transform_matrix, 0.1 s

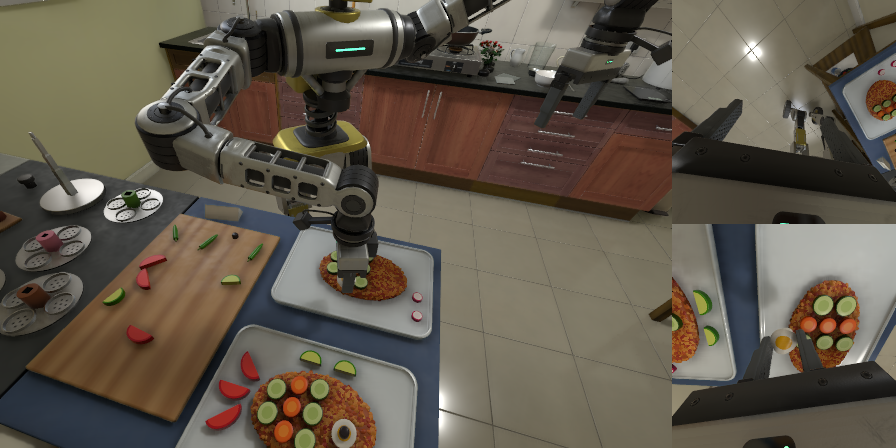R 474 -167 885, 0 0 -100, -92 39 0, 34. L 439 322 1122, 0 0 -100, 0 -100 0, 110. Base. Camera 776 -356 1357, -65 34 -68, 42 90 5
right matrix: -0.393 -0.920 0.002 0.474 -0.920 0.393 0.002 -0.167 -0.003 -0.001 -1.000 0.885; gripper: 0.034
left matrix: 1.000 0.000 0.000 0.439 0.000 -1.000 0.001 0.322 0.000 -0.001 -1.000 1.122; gripper: 0.110
base: 0.000 0.000 0.000

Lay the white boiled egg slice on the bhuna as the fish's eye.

right matrix: -0.393 -0.920 0.003 0.476 -0.920 0.393 0.005 -0.118 -0.006 -0.001 -1.000 0.882; gripper: 0.033
left matrix: 1.000 0.000 0.000 0.439 0.000 -1.000 0.000 0.322 0.000 0.000 -1.000 1.122
